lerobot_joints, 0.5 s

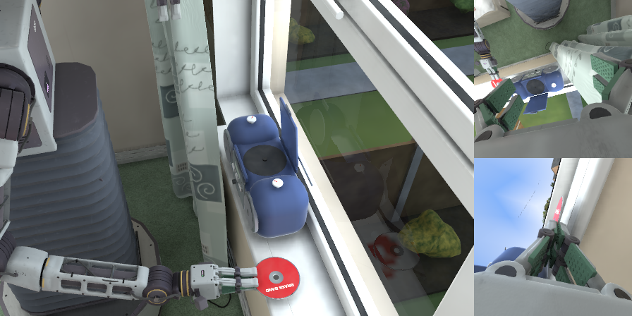R joints -25 14 15 98 6 15 -76, 521 -490 32, 99 -17 1, 1 0 -100, 1. L joints 130 24 -94 97 -52 98 -106, 430 -4 529, 0 0 -100, 0 100 0, 112. Torso joints 336. Camera 339 -1112 1101, 16 69 -70, 97 -24 -1
{"right_j1.pos": -25.4, "right_j2.pos": 14.2, "right_j3.pos": 15.5, "right_j4.pos": 97.6, "right_j5.pos": 5.8, "right_j6.pos": 14.7, "right_j7.pos": -76.2, "right_grip.pos": 1, "left_j1.pos": 130.4, "left_j2.pos": 24.0, "left_j3.pos": -94.2, "left_j4.pos": 97.2, "left_j5.pos": -51.8, "left_j6.pos": 97.5, "left_j7.pos": -105.5, "left_grip.pos": 100, "t1.pos": 336.1}

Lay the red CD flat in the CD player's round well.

{"right_j1.pos": -25.6, "right_j2.pos": 14.2, "right_j3.pos": 15.7, "right_j4.pos": 98.5, "right_j5.pos": 5.8, "right_j6.pos": 14.5, "right_j7.pos": -76.1, "right_grip.pos": 0, "left_j1.pos": 130.4, "left_j2.pos": 24.0, "left_j3.pos": -94.2, "left_j4.pos": 97.2, "left_j5.pos": -51.9, "left_j6.pos": 97.5, "left_j7.pos": -105.5, "left_grip.pos": 100, "t1.pos": 336.0}
